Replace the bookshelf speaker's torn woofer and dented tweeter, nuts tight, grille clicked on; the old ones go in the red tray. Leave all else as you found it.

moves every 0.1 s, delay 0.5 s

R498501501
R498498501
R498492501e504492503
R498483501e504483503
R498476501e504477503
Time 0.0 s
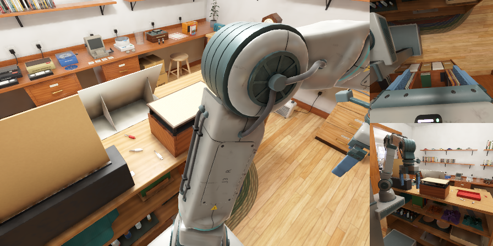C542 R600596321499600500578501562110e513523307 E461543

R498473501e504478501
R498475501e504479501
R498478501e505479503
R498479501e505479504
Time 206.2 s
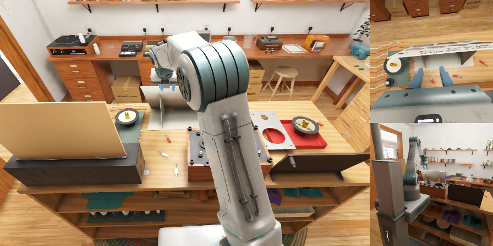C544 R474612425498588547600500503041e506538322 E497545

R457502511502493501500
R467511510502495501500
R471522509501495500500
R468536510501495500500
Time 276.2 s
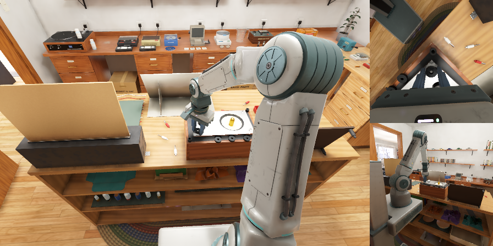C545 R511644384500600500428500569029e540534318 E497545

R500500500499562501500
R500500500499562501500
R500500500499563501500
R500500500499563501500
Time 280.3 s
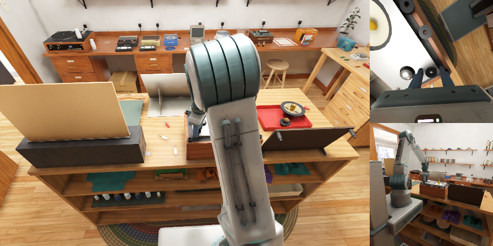C545 R511644383499600500468500405042e510533313 E497545

R500500501500437499500
R500500500500437499500
R501500500500438500500
R500501500501438500500
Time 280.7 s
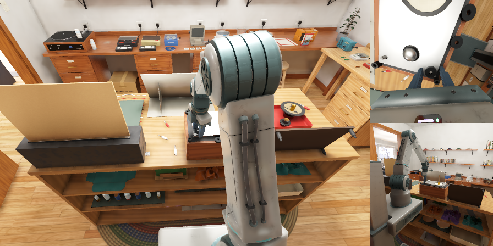C545 R511644383499600500552501414042e516532313 E497545

R500500500501437500500
R500500500501437499500
R500500500500437499500
R500500500500437499500
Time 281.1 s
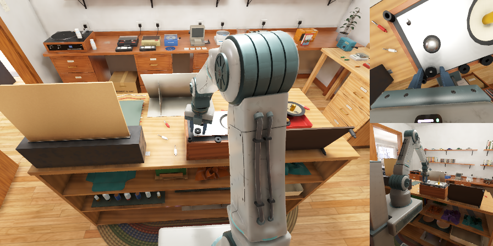C545 R511644383500600500599500484042e522532315 E497545

R500500500500437500500
R501500500501437500500
R500500500501437500500
R500500500501437499500
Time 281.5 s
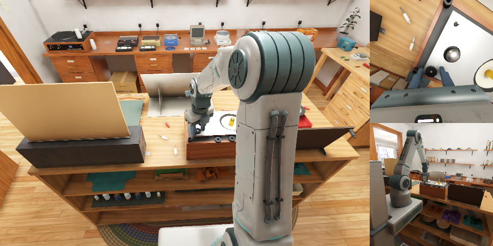C545 R511644383499600500576500565042e527532315 E497545

R500500500501438499500e511502503
R500500500500438499500
R500500499500437499500
R500500500500437500500
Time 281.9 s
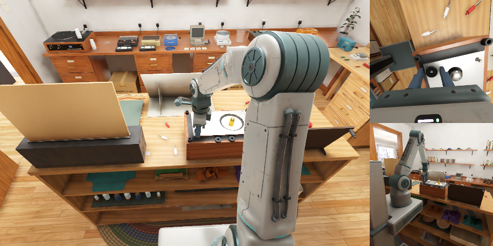C545 R511644383499600500499500600042e533532317 E497545

R501500500501437500500
R500500500501437500500
R500500500501450500500
R500500500500473500500
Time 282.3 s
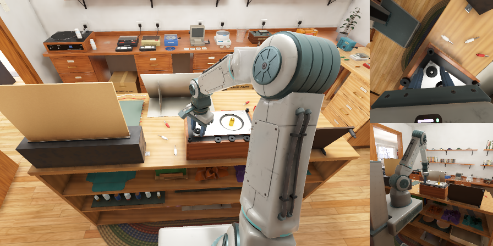C545 R511644383500600500424500565042e538533318 E497545

hold
hold
hold
R500500500500501500460
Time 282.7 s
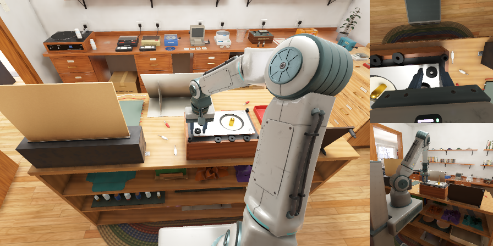C545 R511644383500600500401500483042e546535319 E497545

R500500500500500500460
R500500500500500500467
hold
R500500500500504500500
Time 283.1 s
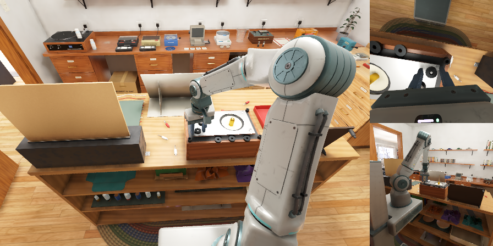C545 R511644383499600500405499470042e548536320 E497545

R500500500500525500500
R500500500500547500500
R501500500499561501500
R501500500499563501500
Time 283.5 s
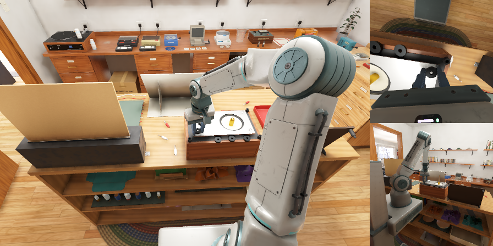C545 R511644383500600500404499470028e548536320 E497545

R501500500499564501500
R501500500500564501500
R502500500500564501500
R502500499499564501500
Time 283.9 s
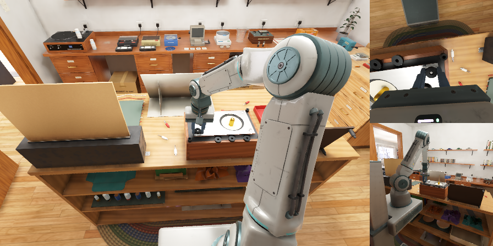C545 R511644383500600500401500512028e545535319 E497545

R502500499499564501500
R502500499499564500500
R502500499499564500500
R502500498499564500500
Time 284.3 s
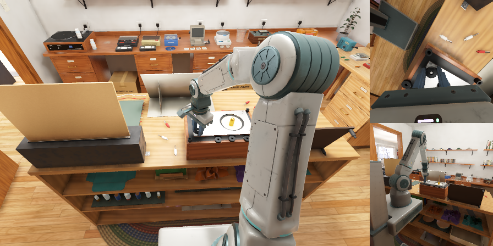C545 R511644383499600500446500584028e538533318 E497545

R502500498498564501500
R502500498498564501500
R502500497498564501500
R502500497499564501500
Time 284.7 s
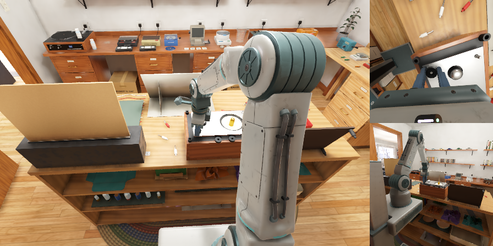C545 R511644384499600501530500595028e532532316 E497545

R502500497499564501500
R501500497499564502500
R501500497499564502500
R501500497499564502500
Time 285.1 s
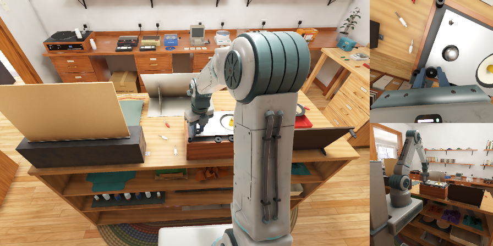C545 R511644384500600501593500537028e526532315 E497545

R501500497499564502500
R501500497499563501500
R501500497499563501500
R501500498499564501500
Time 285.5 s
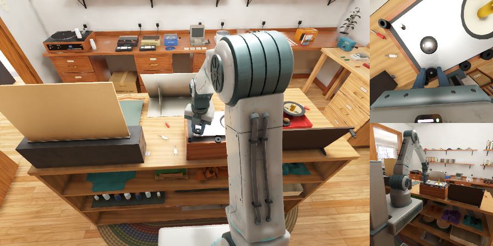C545 R511644384500600501588500452028e520532314 E497545

R501500498499564501500
R501500498499564501500
R501500498499564501500
R501500498499564501500
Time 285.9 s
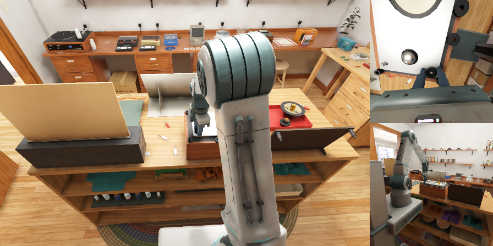C545 R511644383500600500520500402028e514532313 E497545

R501500499499564501500
R501500499499560501500e477508498
R501500499499540500500
R501500499499518500500
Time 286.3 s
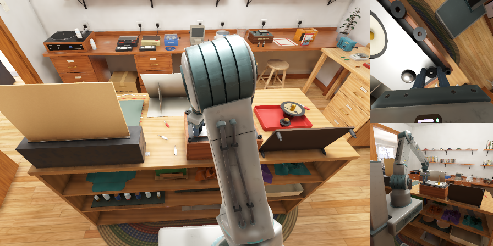C545 R511644383499600500437500423028e508533312 E497545

hold
hold
R502500500500501500514
hold
